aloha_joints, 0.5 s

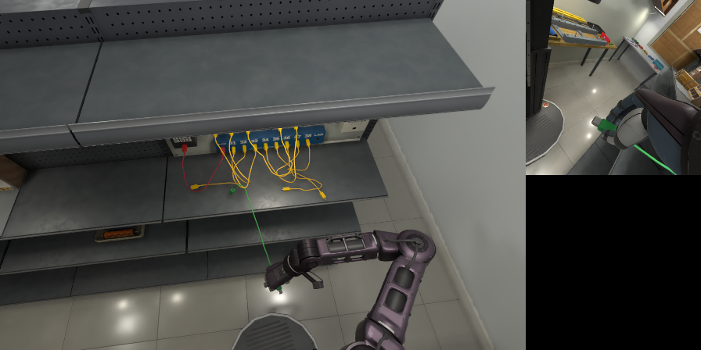R joints 83 58 -98 136 93 -49 -23, 298 -69 1103, -5 -1 -100, -11 99 0, 13, tips 13 26 104, 18 52 106, 3 52 105, -10 46 102, -23 47 92. Torso joints 836. Base. Camera 201 3 2001, 48 -13 -87, -28 -96 -1
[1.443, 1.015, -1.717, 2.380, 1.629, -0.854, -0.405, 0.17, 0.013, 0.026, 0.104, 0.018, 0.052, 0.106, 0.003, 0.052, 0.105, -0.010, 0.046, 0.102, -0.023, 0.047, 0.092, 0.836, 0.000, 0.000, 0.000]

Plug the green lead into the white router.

[1.428, 1.087, -1.719, 2.391, 1.663, -0.864, -0.522, 0.01, 0.014, 0.039, 0.100, 0.017, 0.044, 0.103, 0.004, 0.047, 0.103, -0.010, 0.045, 0.102, -0.023, 0.047, 0.092, 0.836, 0.000, 0.000, 0.000]
